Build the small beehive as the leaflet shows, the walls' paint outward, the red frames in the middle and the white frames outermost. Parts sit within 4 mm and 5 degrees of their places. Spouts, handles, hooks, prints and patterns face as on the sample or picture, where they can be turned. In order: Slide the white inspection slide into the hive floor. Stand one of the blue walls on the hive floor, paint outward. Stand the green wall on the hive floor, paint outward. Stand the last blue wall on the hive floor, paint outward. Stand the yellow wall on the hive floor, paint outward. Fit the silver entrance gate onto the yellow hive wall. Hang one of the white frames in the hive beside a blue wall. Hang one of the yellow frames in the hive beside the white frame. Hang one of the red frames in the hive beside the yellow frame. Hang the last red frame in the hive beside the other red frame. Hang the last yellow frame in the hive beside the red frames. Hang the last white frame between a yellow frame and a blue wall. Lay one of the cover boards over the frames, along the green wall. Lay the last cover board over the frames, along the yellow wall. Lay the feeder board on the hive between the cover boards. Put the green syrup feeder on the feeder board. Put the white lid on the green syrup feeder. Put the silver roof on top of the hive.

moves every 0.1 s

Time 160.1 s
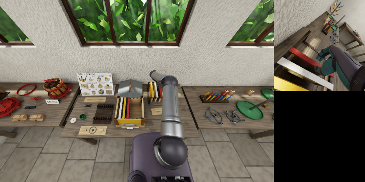C552 R571703426500600500600500500023t514528624i523566625m506566626r490541566l479540559e553603349 E500552

R501520497
R501520498
R500515498
R500508499
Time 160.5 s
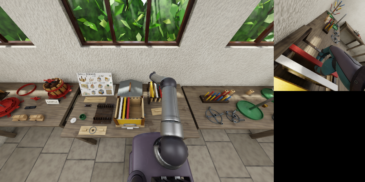C552 R571709426500600500600500500023t514528624i523566625m506566626r490541566l479540559e553608350 E500552

hold
hold
hold
Rt501505500i500496500m500495500
hold
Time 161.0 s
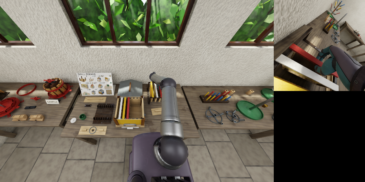C552 R571709426500600500600500500020t515530624i523565625m506564626r490541566l479540559e553609350 E500552

Ri500496500m500494500
Rt500501500i500501500m500499499
Rt501507498i500498499m500497498
Rt501514496i499495499m500494497r500500497l500500498
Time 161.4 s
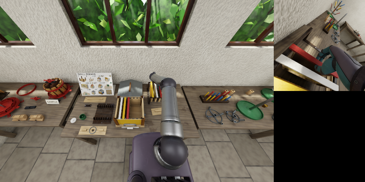C552 R571709426500600500600500500017t515531624i524563625m506563625r490541566l479539559e553609350 E500552

R500497499t502518494i499492498m499491497l501500497
R500492499
R500483499i499492497m499491496r500500497l501501498e499487498
R501472499t501516495m500491496l500500498e500478497
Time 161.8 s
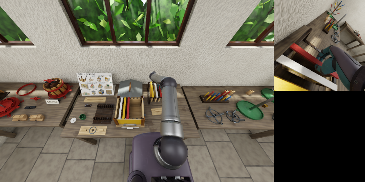C552 R571707426500600500600500500015t515532624i523563625m506562625r490541562l479540556e553607349 E500552

R501456499r500500497l500500498e501467495
R501442498i499492498r500500497l500500498e502458493
R501432498
R500427498r500501497l500501498
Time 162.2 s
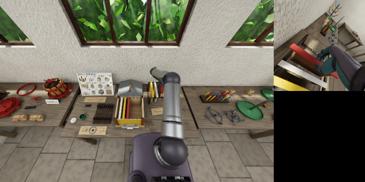C552 R571690426500600500600500500015t515532624i523563625m506562625r490541559l479540554e554595348 E500552

R498426496
R493427493
R484432486r499501499l500501498
R475440479
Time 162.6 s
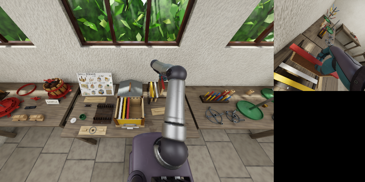C552 R569668424500600500600500500015t515532624i523562625m506562625r490542557l478541552e554580342 E500552

R464454470
R454468462r500501499
R448482456e482463479
R444491453e479468481
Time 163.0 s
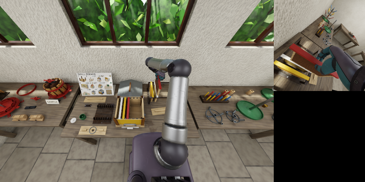C552 R555658413500600500600500500015t515532624i523562625m506562625r490543556l478542551e551566336 E500552

R444497453
R443500453500500501500
R443502452
R444502452
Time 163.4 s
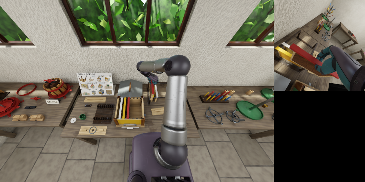C552 R537658399500600501600500500015t515532624i523562625m506562625r490543556l478542551e545558331 E500552

R444502452
R443502452
R443502452
R443502452
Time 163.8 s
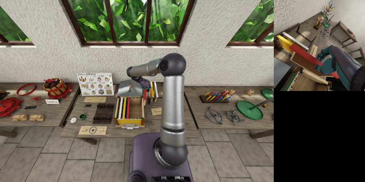C552 R519659384500600501600500500015t515532624i523562625m506562625r490543556l478542551e538554327 E500552

R444502452
R444501453
R445502453
R447502455
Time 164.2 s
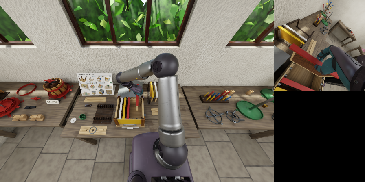C552 R501660370500600501600500500015t515532624i523562625m506562625r490543556l478542551e530553325 E500552

R454502461t500516494m500492497
R464501469
R478500480e484502496
Re490500497
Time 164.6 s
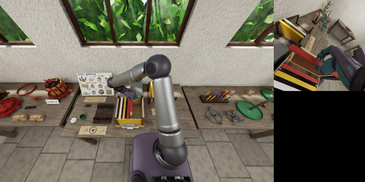C552 R490661361500600500600500500015t514532624i523562625m507562626r490543556l478542551e523554324 E500552

R497499495
hold
hold
hold
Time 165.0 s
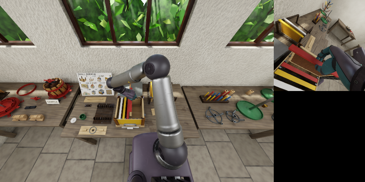C552 R490661360499600500600501500015t514532624i523562625m507562626r490543556l478542551e522554324 E500552

hold
hold
R502499499
hold
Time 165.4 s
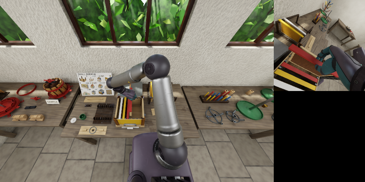C552 R490661360499600500600501500015t514532624i523562625m507562626r490543556l478542551e522554324 E500552

hold
R503508500500501499500
R503519500499501499500
R503535500
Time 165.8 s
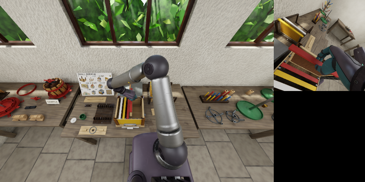C552 R490664361500600500600500500015t514532624i523562625m507562626r490543556l478542551e521555325 E500552

R502546500
R502555500
R501559500501501500500t502516495m499491496
R501559500503501500500
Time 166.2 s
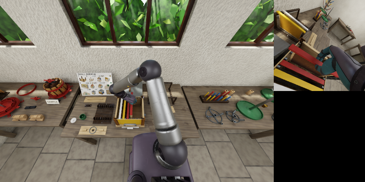C552 R490681361501600499600499499015t515532624i523562625m507562626r490543556l478542551e518564331 E500552

R501556500
R501547499503500500500
R502538499
R501525497
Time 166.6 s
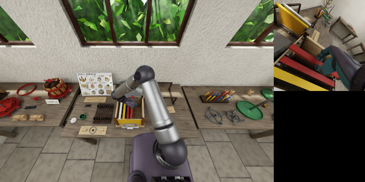C552 R490696361501600502600499498015t515532624i523562625m507562625r490543556l478542551e513575336 E500552

R501516495500499501500
R501508495499500501500
R501505497497500500500
R501505499
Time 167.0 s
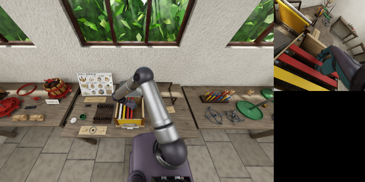C552 R490700360500600500600500499015t515532624i523562625m507562625r490543556l478542551e512578338 E500552

R501507501498500500500
hold
hold
hold
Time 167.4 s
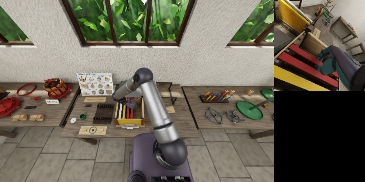C552 R490702360500600499600500499015t515532624i523562625m507562625r490543556l478542551e512580338 E500552

hold
R501500499t501512497i499494498m499493498
R501499499t500504499i500498499m500498499
Rt500499500i500501500m500501500
R502495499t500497500i500504500m500503500
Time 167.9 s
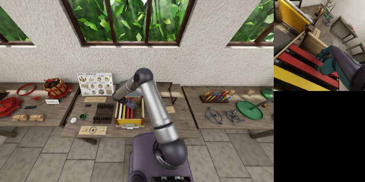C552 R490702360500600499600500499018t515530624i524563625m506563626r490543556l478542551e512580338 E500552

R502488499m500503500
R503478500
R505466503m500502500
R510459509r500497503l500499501
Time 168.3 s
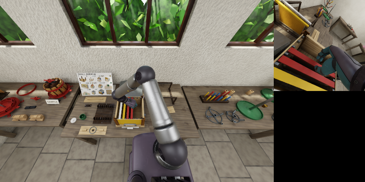C552 R491695361500600499600500499023t514529624i523566625m506566626r490543556l478542551e514576337 E500552

R519462520t501499500r500498506l500498505
R529472530r500499505l500498504e521483497
R539487542r500500503l501499506
R545498550500499500500r500500502
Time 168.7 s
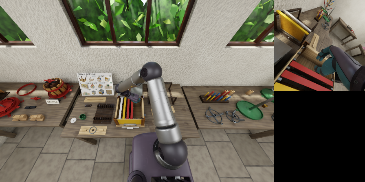C552 R500687371500600499600500499024t515528624i523566625m506567626r490541561l478539556e520570336 E500552

R549505555r500500502l501500504
R551508556r500500502l500500502
R552509556r500500502
R552509556r500500502l500500501
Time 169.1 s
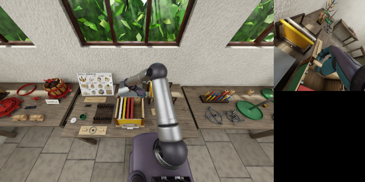C552 R515689388500600499600500500024t515528624i523566625m506567626r490541564l478539559e528574340 E500552

R552511556r500500502
R551512556501499500500
R551515556
R551517556
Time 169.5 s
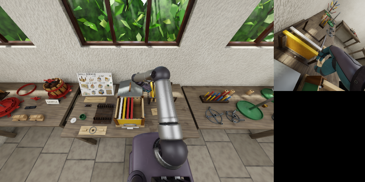C552 R530694406500600499600500500024t515528624i523566625m506567626r490541566l478539560e535583345 E500552

R550520554
R547522552502499500500
R541520544
R532516534
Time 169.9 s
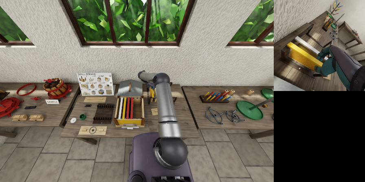C552 R544700422500600499600500501024t515528624i523566625m506567626r490541566l478539560e540598349 E500552

R521510521
hold
hold
hold
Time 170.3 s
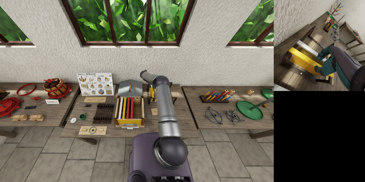C552 R548702426500600500600500501024t515528624i523566625m506567626r490541566l478539560e541604350 E500552

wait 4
R500499499
hold
hold
hold
R501507498500501500500
R501515498
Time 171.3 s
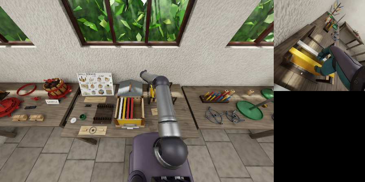C552 R548703426500600500600500501024t515528624i523566625m506567626r490541566l478539560e541605350 E500552

R501521498499501501500
R501521498
R501515498
hold
